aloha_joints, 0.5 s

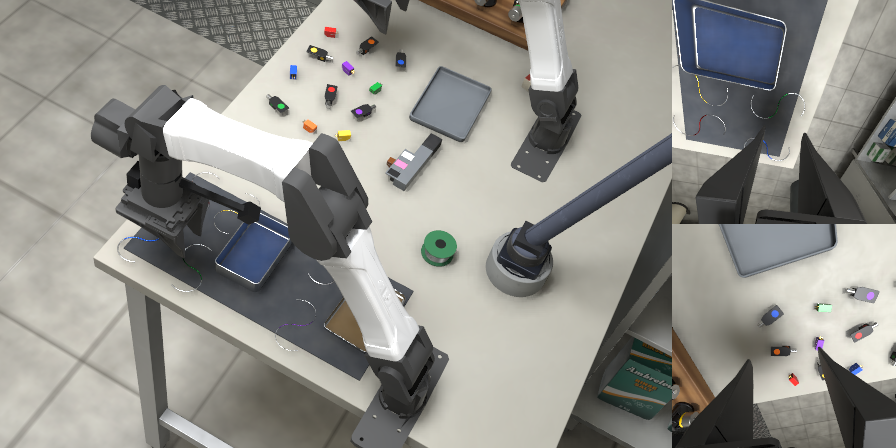R joints 0 26 73 82 89 1, 398 -296 117, -2 2 -100, 2 100 2, 75. L joints 1 34 67 79 90 3, 438 294 93, 1 0 -100, -4 100 0, 42. Camera -4 918 1231, 20 -55 -81, -87 -48 12
[0.011, 0.590, 1.167, 1.373, 1.572, 0.050, 0.56, -0.003, 0.457, 1.282, 1.426, 1.549, 0.018, 1.00]

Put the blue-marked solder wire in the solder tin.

[0.016, 0.920, 0.766, 1.366, 1.578, 0.168, 0.26, -0.003, 0.457, 1.282, 1.426, 1.549, 0.018, 1.00]
